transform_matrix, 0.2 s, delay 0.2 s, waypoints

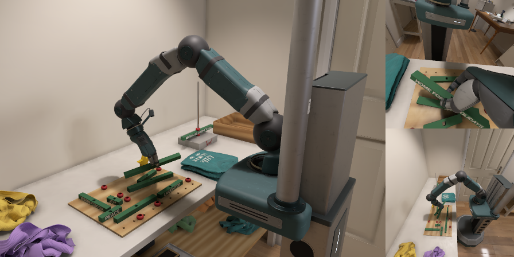R 500 43 844, 5 -45 -89, -85 46 -27, 7, tips 15 32 125, 15 62 126, 7 45 62. Base. Camera -283 837 1371, 57 -75 -33, -80 -61 0
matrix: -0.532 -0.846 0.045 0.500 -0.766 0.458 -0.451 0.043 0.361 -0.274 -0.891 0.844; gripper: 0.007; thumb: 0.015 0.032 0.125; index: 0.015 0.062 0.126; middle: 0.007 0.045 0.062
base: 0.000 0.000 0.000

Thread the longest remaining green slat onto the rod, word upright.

matrix: -0.914 -0.401 -0.064 0.553 -0.286 0.747 -0.600 0.007 0.289 -0.530 -0.797 0.884; gripper: 0.000; thumb: 0.016 0.043 0.122; index: 0.017 0.050 0.123
base: 0.000 0.000 -0.001
